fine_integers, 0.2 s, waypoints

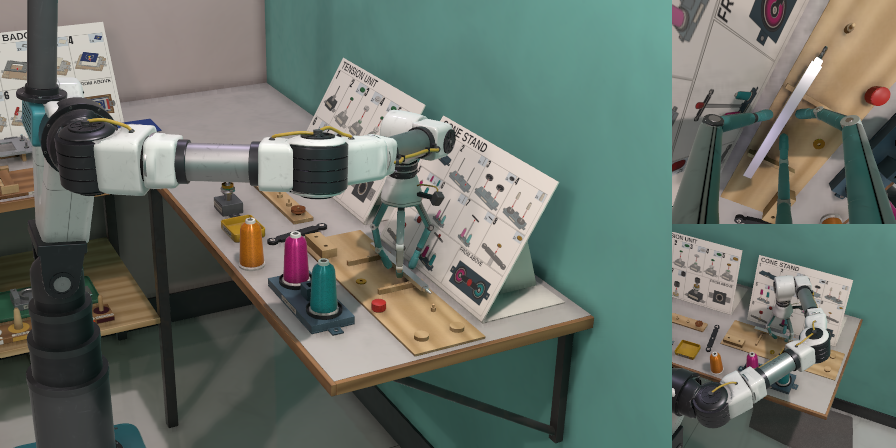R 665 -160 29, 0 0 -100, -100 -5 0, 40, tips 0 -26 199, 23 13 199, -23 13 199. Base. Camera -213 -1968 1037, 34 84 -41, 93 -38 0
66511,-16044,2944,22788,-21607,35,3976,0,-2590,19925,2313,1340,19943,-2283,1290,19942,0,0,0

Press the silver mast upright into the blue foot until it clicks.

66534,-16103,2604,22785,-21605,105,2822,0,-1990,19825,1513,840,19743,-1483,890,19743,1,12,0
